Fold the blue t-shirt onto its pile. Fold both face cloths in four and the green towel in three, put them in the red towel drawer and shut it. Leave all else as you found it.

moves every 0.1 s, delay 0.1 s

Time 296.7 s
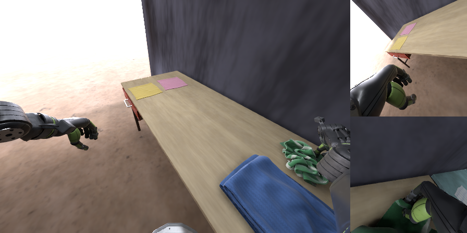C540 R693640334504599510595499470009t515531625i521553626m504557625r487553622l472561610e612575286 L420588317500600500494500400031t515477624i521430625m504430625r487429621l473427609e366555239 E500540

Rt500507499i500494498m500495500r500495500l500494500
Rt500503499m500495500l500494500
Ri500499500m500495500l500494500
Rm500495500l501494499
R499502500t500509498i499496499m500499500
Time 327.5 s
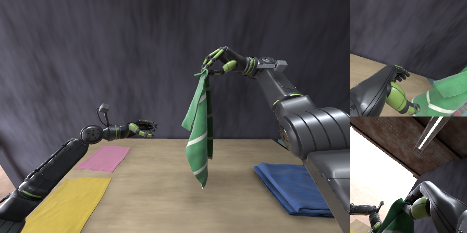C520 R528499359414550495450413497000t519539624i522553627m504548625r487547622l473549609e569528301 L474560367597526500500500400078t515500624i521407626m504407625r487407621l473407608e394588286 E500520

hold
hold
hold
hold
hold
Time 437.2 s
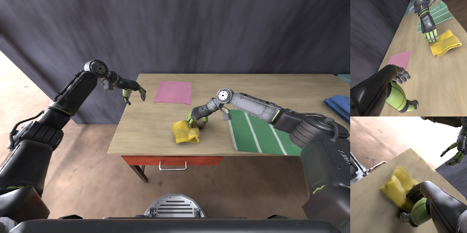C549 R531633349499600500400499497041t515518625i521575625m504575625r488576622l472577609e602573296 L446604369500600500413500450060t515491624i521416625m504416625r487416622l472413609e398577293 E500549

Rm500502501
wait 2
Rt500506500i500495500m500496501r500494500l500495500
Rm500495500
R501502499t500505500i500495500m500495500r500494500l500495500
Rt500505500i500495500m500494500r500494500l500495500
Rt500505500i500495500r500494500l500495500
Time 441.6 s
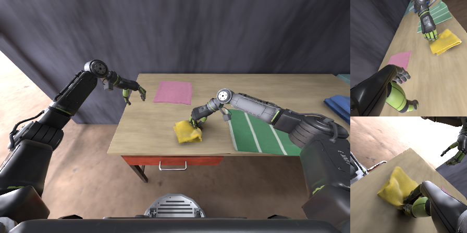C549 R531633349499600500400499497000t513542624i521553626m504555624r488549622l472551610e602573296 L446604369500600500413500450060t515491624i521416625m504416625r487416622l472413609e398577293 E500549

R498490499500499499500
R497485499
R496480500
R496477500
R493476500l500499500
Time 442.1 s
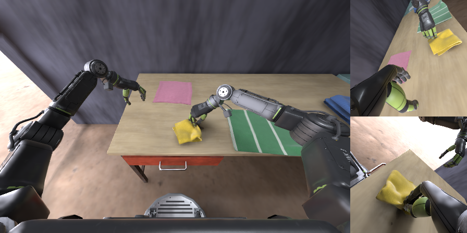C549 R530626349500600500400500496000t513542624i521553626m503555624r488549622l472551610e602570296 L446604369500600500413500450060t515491624i521416625m504416625r487416622l472413609e398577293 E500549

R491477500m501493497
R490477500
R489478500
R488479500e492488508
R487480500
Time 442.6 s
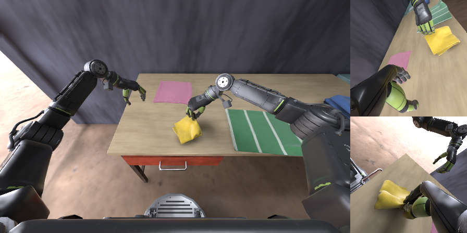C549 R525614349500600500400500496000t513542624i521553626m504555624r488549622l472550610e599564300 L446604369500600500413500450060t515491624i521416625m504416625r487416622l472413609e398577293 E500549

R485481501500500501500
R484483501500500502500
R482486500500500503500
R482488501500500504500
R483489501500500504500
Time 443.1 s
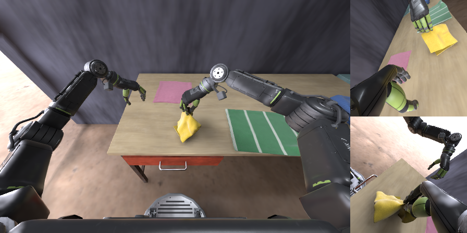C549 R516605350497600500400497496000t513542624i521553626m504555624r488549622l472550610e594562303 L446604369500600500413500450060t515491624i521416625m504416625r487416622l472413609e398577293 E500549

R486491500500500503500
R489493500500500503500
R493495500
R497497499
hold
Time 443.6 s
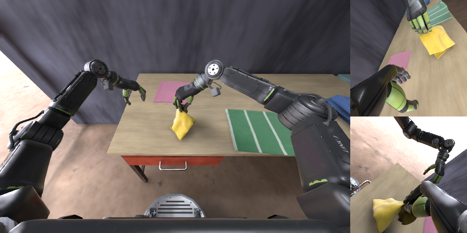C549 R509602351492600499400492496000t513542624i521553626m504555624r488549622l472550610e591562305 L446604369500600500413500450060t515491624i521416625m504416625r487416622l472413609e398577293 E500549

hold
hold
hold
R500499499
hold
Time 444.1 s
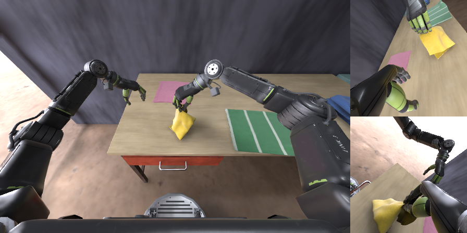C549 R509602351492600499400492496000t513542624i521553626m504555624r488549622l472550610e591562305 L446604369500600500413500450060t515491624i521416625m504416625r487416622l472413609e398577293 E500549

hold
hold
hold
hold
hold
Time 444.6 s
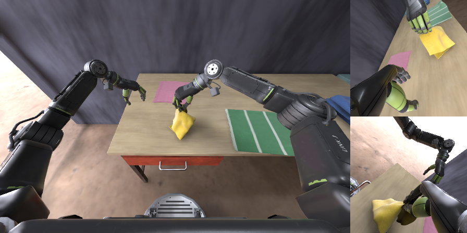C549 R509602351492600499400492496000t513542624i521553626m504555624r488549622l472550610e591562305 L446604369500600500413500450060t515491624i521416625m504416625r487416622l472413609e398577293 E500549

hold
R498499499501501500500 L497498498
R494499499501502499500 L493496497
R490500498500502497500 L489494496
R487501498500503496500e489492506 L486493495
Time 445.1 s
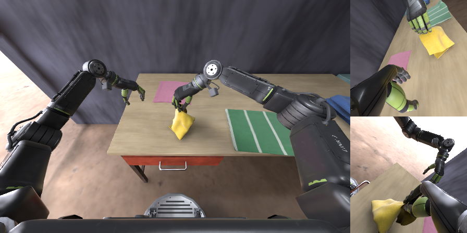C549 R507602351493600500400493497000t513542624i521553626m504555624r488549622l472550610e589561306 L444604368500600500413500450060t515491624i521416625m504416625r487416622l472413609e397577292 E500549

R484501499501504495500 L482492495
R481501499501504494500 L479491494
R480501499500505494500 L478491493500499500500
R480502499500505495500 L478491493
R480502499501505495500 L478491493
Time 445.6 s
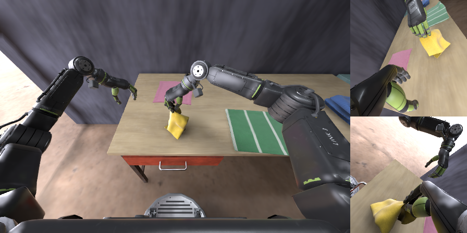C549 R497603351504600500400504505000t513542624i521553626m504555624r488549622l472550610e580557310 L433600366500600500414500449060t515491624i521416625m504416625r487416622l472413609e391575288 E500549

R480504498501504494500 L479491493
R480506499501502495500 L479493493
R481509499501501496500 L479494494
R481511499500501497500e477499504 L478495493
R480512498500500497500 L479495493
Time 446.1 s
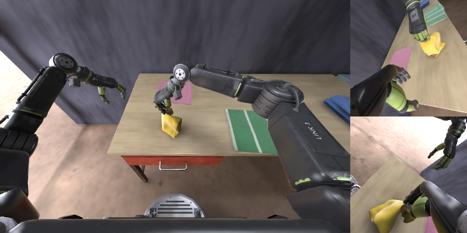C549 R486607351513599501401513510000t513542624i521553626m504555624r488549622l472550610e567555313 L421596363500600500414500449060t515491624i521416625m504416625r487416622l472413609e387573283 E500549

R480512498501500497500 L479495492
R480513498501500497500 L480496492
R481512499500500497500 L481497493
R481513499500500497500 L482497494500501501500
R482515499501500498500 L483498494
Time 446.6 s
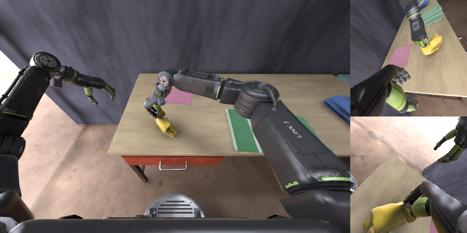C549 R474616351520598500402520510000t513542624i521553626m504555624r488549622l472550610e553558314 L409595359500600500414500450060t515491624i521416625m504416625r487416622l472413609e384571280 E500549

R483516499501500498500 L485498495500501500500
R484515499500500498500 L486498495500502500500
R483515498500500498500 L485498495
R483516498 L486499496500501500500
R483515499501500499500 L487499497500501500500
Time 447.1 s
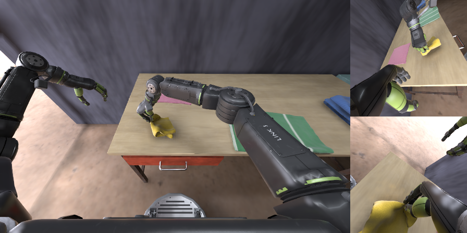C549 R465624350523597500403523510000t513542624i521553626m504555624r488549622l472550610e540563312 L401595357500600500413500452060t515491624i521416625m504416625r487416622l472413609e382570278 E500549

R486513499 L489498498
R489511499 L491498498
R492508499 L494498499
R494505498 L496498499
L498499499
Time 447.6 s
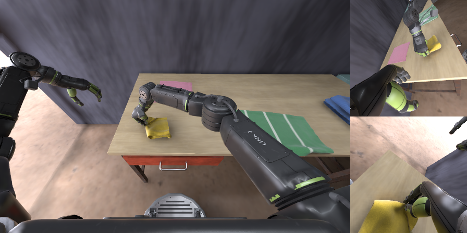C549 R459631351524597500403524510000t513542624i521553626m504555624r488549622l472550610e532566309 L395594357500600500412500452060t515491624i521416625m504416625r487416622l472413609e382569278 E500549

hold
R501499499
hold
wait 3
L502498498
R502498498
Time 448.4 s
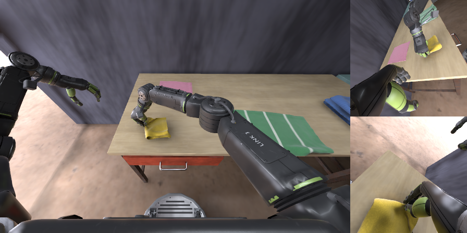C549 R458632351524597500403524510000t513542624i521553626m504555624r488549622l472550610e531567309 L395595356500600500412500452060t515491624i521416625m504416625r487416622l472413609e382569278 E500549

hold
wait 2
Rt505530485i498481492m500495498r499501500l500502500
Rt503512494i499496498m500502500r499508500l499508501
Rt502491500i500509499m500510501r499520502l499515500
Rt502483500i500514499m500512501r500514500l500516500
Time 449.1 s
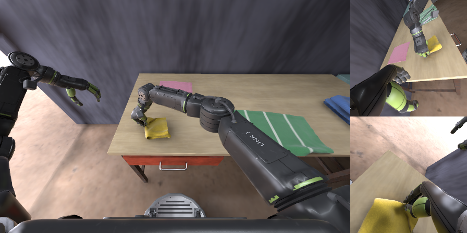C549 R458631350524597501403524510001t513541623i521556626m504559624r487557623l471558610e532566309 L395595356500600500412500452060t515491624i521416625m504416625r487416622l472413609e382569278 E500549

Rt502481501i500514499m500511501r501507499
Rt501488500i500509499m500505500r501505499l501507499
Rt500497500i500502500m500501500
hold
hold
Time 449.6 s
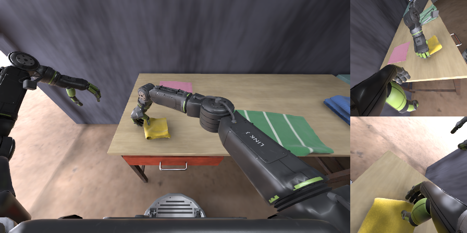C549 R458631350524597500403524510029t515525624i521568626m504568625r488569622l472570609e532566309 L395595356500600500412500452060t515491624i521416625m504416625r487416622l472413609e382569278 E500549

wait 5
R499494499500500501500 L503499501500499500500
R497489499500500502500 L505499503500497500500
R497484499500500502500 L508498504500496500500
R498479499500500503500e501490502 L510498506500494500500
R501474500500502506500e511487505 L513499508500490500500e500499501
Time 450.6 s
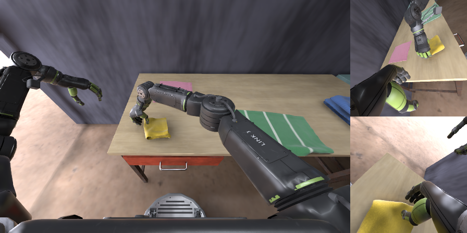C549 R457627351522598500403522510029t515525624i521568626m504568625r488569622l472570609e532563310 L397594358500600500414500448060t515491624i521416625m504416625r487416622l472413609e383570279 E500549

R505472501501505508500e520488508 L516499509500487500500
R510473502501507509500e529490507 L517497509500486500500
R514475502501508509500 L519498508500486501500
R519478504500510506500 L520498507501488501500
R522481505500513504500 L520499506501490500500
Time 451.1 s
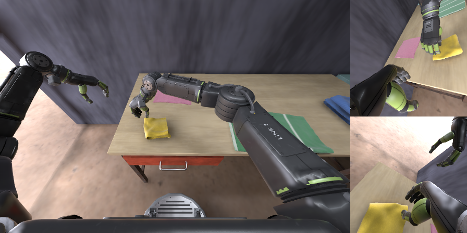C549 R461612353507600500403506524029t515525624i521568626m504568625r488569622l472570609e548557313 L406594364499600500431499428060t515491624i521416625m504416625r487416622l472413609e383570279 E500549

R525484506500514503500 L520499505500491500500
R527485506500514502500 L521498504500491500500
R528486507500514501500 L522498504500491500500
R528486507501515502500e525487498 L522498504500492500500
R529487507501515502500e525487497 L522498504501492500500
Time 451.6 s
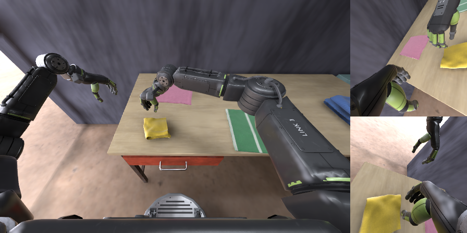C549 R473605356503600500412503547029t515525624i521568626m504568625r488569622l472570609e564551313 L416595367500600499443499418060t515491624i521416625m504416625r487416622l472413609e385572281 E500549

R529488507500514502500e523488496 L521499503501491500500
R529490507500514501500 L521500503500492500500
R529491508500515501500 L521499503500493500500
R529493508500515500500 L521500502500493500500
R530495508500514500500 L521501501500493500500
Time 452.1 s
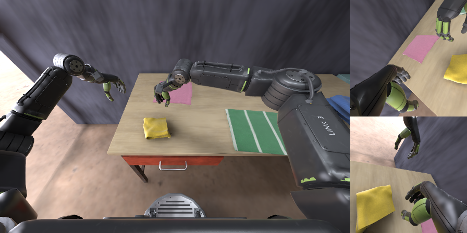C549 R489599361500600500428500570029t515525624i521568626m504568625r488569622l472570609e576545311 L427595369500600500456500410060t515491624i521416625m504416625r487416622l472413609e388573285 E500549

R530496509500514500500 L520500501500494500500
R530496509500515500500 L521500501500494500500
R530496509500515500500 L521501501500494500500
R529497509500514500500e512495495 L520501501500494500500
R526498508500513499500 L517501501500494501500
